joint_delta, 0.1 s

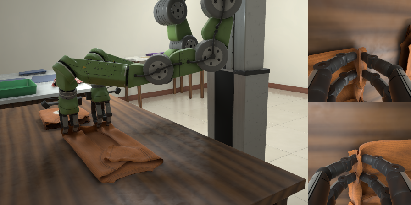R joints -13 -25 64 72 123 145 36, 434 -111 814, 0 2 -100, -17 98 2, 3, tips 18 -8 147, 18 10 147, -18 5 147, -18 -12 146. L joints -23 11 55 33 51 -105 154, 565 -92 818, 6 -36 -93, 11 -92 37, 3, tips 18 8 147, 18 -11 146, -18 -10 147, -18 11 147. Torso joints 659. Base. Camera 592 994 1156, -32 -92 -24, -94 34 -5

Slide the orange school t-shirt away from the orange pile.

R499498519492495523488497t500516491i500476487m500477487r500523489 L503496514498507482509497t500482491i500523489m500525487r500476487 B500500500
